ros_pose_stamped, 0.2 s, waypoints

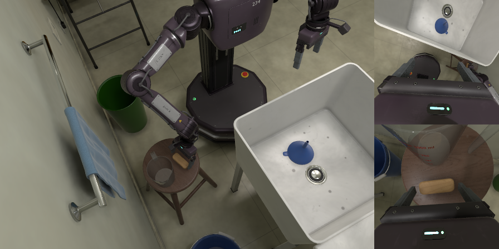R 338 -452 494, 11 -37 -92, -96 -29 0, 110. L 405 76 988, 17 -10 -98, 28 -95 14, 110. Camera 864 -534 1823, -45 13 -88, 45 89 -10
right_pose: {position: {x: 0.3375, y: -0.4523, z: 0.4938}, orientation: {x: 0.787, y: -0.584, z: 0.158, w: 0.119}}
right_gripper: {position: 0.1095}
left_pose: {position: {x: 0.4051, y: 0.0763, z: 0.9879}, orientation: {x: 0.984, y: 0.146, z: 0.079, w: 0.062}}
left_gripper: {position: 0.1100}

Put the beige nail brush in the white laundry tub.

right_pose: {position: {x: 0.3381, y: -0.4589, z: 0.4757}, orientation: {x: 0.794, y: -0.575, z: 0.160, w: 0.115}}
left_pose: {position: {x: 0.4054, y: 0.0764, z: 0.9878}, orientation: {x: 0.984, y: 0.146, z: 0.078, w: 0.062}}
